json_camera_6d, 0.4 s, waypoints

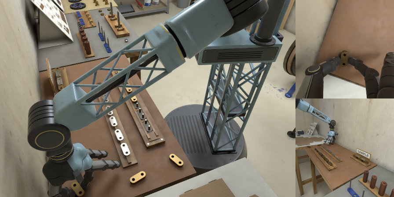R -205 259 679, 1 73 68, 71 -49 51, 21, tips 0 -25 176, 30 121 160, 0 19 178, -30 125 157. Camera 672, -1 -74 -67
{"arm": {"position": [-0.205, 0.259, 0.679], "rotation": [-0.705, -0.476, 0.525, 0.709, -0.485, 0.512], "gripper": 0.021, "thumb": [0.000, -0.025, 0.176], "index": [0.030, 0.121, 0.160], "middle": [0.000, 0.019, 0.178], "ring": [-0.030, 0.125, 0.157]}}

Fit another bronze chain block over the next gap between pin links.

{"arm": {"position": [-0.204, 0.260, 0.681], "rotation": [-0.711, -0.472, 0.521, 0.703, -0.499, 0.508], "gripper": 0.002, "thumb": [0.000, -0.016, 0.173], "index": [0.030, 0.113, 0.166], "middle": [0.000, 0.006, 0.174], "ring": [-0.030, 0.115, 0.164]}}
